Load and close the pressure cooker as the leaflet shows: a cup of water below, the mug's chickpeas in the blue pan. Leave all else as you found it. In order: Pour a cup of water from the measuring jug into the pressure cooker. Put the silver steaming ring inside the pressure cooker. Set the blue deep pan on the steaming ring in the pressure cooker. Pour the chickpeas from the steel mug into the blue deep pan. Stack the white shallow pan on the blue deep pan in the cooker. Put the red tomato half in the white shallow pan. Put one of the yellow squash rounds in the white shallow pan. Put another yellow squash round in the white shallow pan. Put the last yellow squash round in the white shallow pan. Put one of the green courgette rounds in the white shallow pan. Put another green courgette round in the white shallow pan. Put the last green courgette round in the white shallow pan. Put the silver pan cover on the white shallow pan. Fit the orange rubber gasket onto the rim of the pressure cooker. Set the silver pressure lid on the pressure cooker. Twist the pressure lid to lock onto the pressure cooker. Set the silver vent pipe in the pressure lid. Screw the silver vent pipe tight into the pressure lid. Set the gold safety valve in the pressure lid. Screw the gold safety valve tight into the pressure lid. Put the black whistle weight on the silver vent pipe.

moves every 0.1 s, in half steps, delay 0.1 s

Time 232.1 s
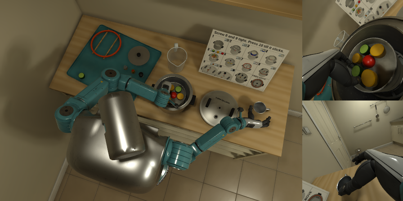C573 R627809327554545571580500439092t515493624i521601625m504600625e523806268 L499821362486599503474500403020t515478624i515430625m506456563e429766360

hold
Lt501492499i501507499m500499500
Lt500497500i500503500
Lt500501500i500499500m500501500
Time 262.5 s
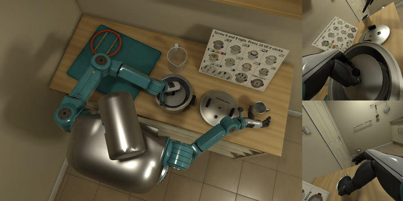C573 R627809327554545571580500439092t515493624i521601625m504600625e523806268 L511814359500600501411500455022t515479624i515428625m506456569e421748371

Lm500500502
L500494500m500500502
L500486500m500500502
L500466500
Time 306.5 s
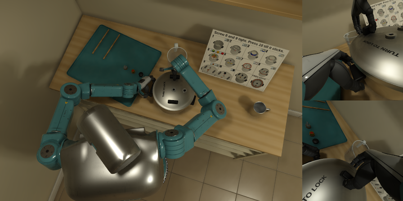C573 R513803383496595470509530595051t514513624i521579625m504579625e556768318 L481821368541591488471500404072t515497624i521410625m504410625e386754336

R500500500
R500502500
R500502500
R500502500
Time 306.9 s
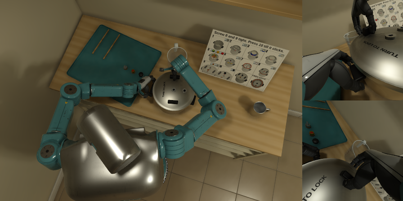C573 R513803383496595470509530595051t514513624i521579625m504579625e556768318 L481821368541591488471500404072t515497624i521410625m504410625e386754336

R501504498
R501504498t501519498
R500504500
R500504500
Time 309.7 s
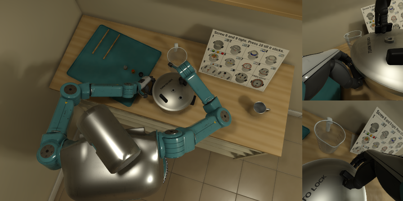C573 R528806375477595481573530561049t515514624i522578625m505579625e561769309 L481821368541591488471500404054t515487624i521419625m504418626e386754336

R518498473497538501500e525472487
R516498472497538503500e523474486
R515498469497538503500e525468487
R513498469499538502500e523470486
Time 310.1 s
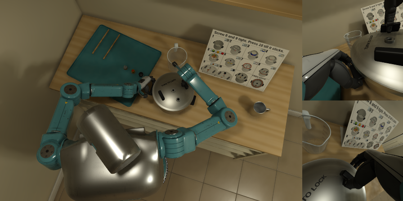C573 R532806369473595487587530539049t515514624i522578625m505579625e566763307 L481821368541591488471500404054t515487624i521419625m504418626e386754336

R511500468499538502500e519474486
R507502466499538502500e516476487
R505502467499538502500e515476489 L501502498
R503504467499538502500e513480490
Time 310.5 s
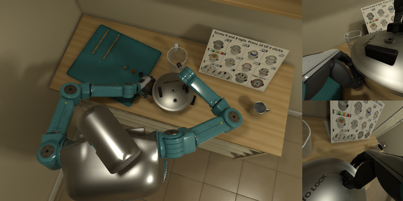C573 R534806363471596496595529513049t515514624i522578625m505578625e569758305 L481821368541591488471500404054t515487624i521419625m504418626e386753336

R501506466497536503500e511488489 L500504500
R500508470497532503500t502526495m500488497
R498508473497526501500
R496508479499522502500
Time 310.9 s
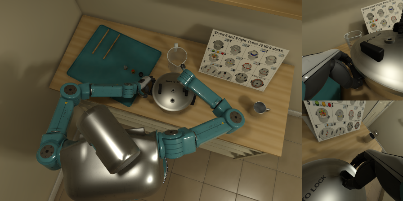C573 R534806357471596503595529489049t515513624i522577625m505578625e571755304 L481821368541591488471500404054t515487624i521419626m504418626e386754336

R496508479498520504500
R494508478497518503500 L499504497
R493508480497516503500
R492508482497514503500t505527495i497481496m499489498 L496506498
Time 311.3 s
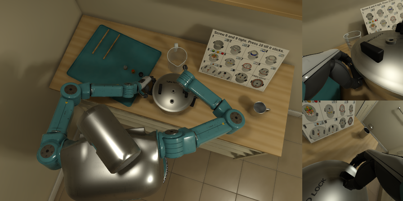C573 R534806354472596508593529476049t513513624i523577625m506578625e571755303 L481821368541590488470500405054t514487624i521419626m504417626e387754336

R492508482497514503500
R491508481497514503500t507527496
R491508481498514504500
R490508483498514504500t509527496 Lt506471494
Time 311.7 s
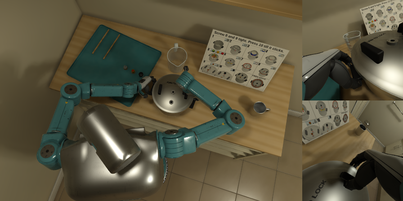C573 R534806352473596510590529468049t512513624i523577625m506579625e571756303 L482821368541590487469500405054t513487624i522418626m505417626e387754336

R491508485497514503500
R492508488496510505500t510528495m498488497
Lt508471494i498521496m499513497
hold
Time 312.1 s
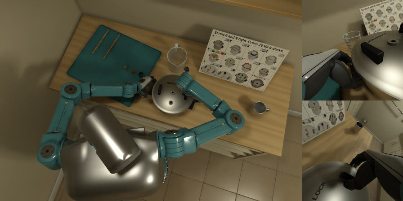C573 R533806351474596512588529463050t512513624i523577625m506579625e571756302 L482821368541590487469500405054t512487624i522418626m505417626e387753336

Rt511528495
hold
Rt512528495 Lt509471494
hold
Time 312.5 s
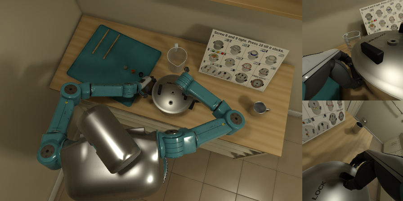C573 R533806351474596512588529463050t512513624i523577625m505579625e571756302 L481821368541590487469500405054t512486624i522418626m505416626e387753336

hold
R496506500500496504500t506514499i498490499m499494499 L496502500t505485499i499511499m499507499
R498500506500490504500t499500500i500499500m500499500 L496500500t499500500i500500501m500501500
R498500506t499499500i500501500m500501500 Lt500501500i500499500m500499500
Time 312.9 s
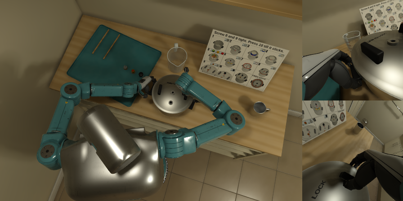C573 R533806351474596512590529466050t513513624i523577625m504579625e572756302 L481821368540590487469500405055t513487624i522418626m505416626e387753336

R498500506498498504500t499499500i500501500m501502500 Lt500502500i500499500m500499500
Rt500498500i500501500m501502500 Lt500502500i500499500m500498500
Rt500497500i500502500m500502500 L497498501t500503500i500498500m500498500
R499492502t501494500i499508500m500506500 L495490502t501509499i499492499m500492499
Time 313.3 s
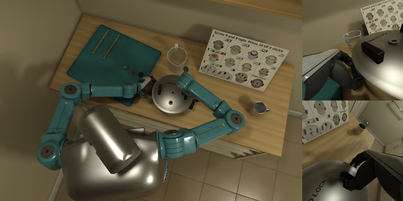C573 R533806351472595511590530468056t512510624i523580625m505582625e572756302 L481821368540591488471500404060t512489624i522415626m505413626e386754336

R500482500t502496500i498509500m499507500e505482504 L492478503t502508500m499494499
R500462500i498506500m499505500e508468508 L485462505i499496499m499497499
R500448500t502500500i499501500m499501500e506460511 L478446506t502502500m499502500
R500440500e507458509 L478432506t501500500i500501500m500502500
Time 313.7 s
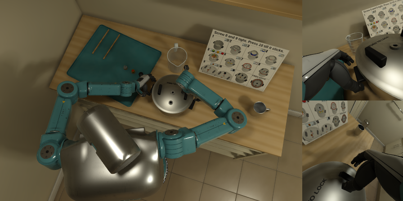C573 R533800351472595511590530468067t514506624i521588625m504588625e572752303 L479815369541591488471500404074t514497624i521409625m504408625e384751337

R500442500e507454509 L480424507
R500454500e506462507 L487412505
R500472500e502474505 L492406503
R500488500 L497410501
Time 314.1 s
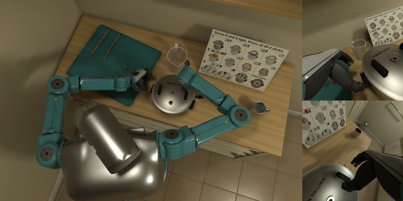C573 R533790351472595511590530468066t515506624i521588625m504588625e574743305 L475798370541591488471500404073t515497624i521409625m504409625e378739338

R500496500 L500424500
L501446498
L500466500e498472499
L500484500
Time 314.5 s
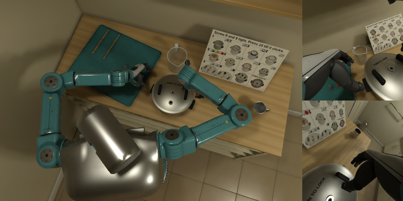C573 R533789351472595511590530468066t515506624i521588625m504588625e574742305 L475784370541591488471500404073t515497624i521409625m504409625e377729339

hold
hold
hold
B500500497
